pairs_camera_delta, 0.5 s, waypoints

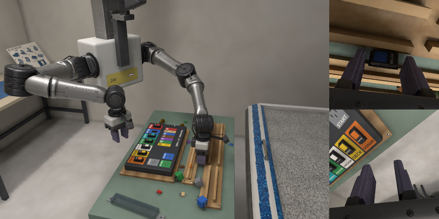R -179 108 991, 2 90 44, -70 33 -63, 32. L 169 215 1111, 3 89 45, -23 44 -87, 56. Base. Camera 705, -2 -90 -44

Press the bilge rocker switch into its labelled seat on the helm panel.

R: position x=+0 y=+0 z=+0 | L: position x=+1 y=+6 z=+3 grip=-40 | base forward=+0 left=+0 turn_left=+0.0
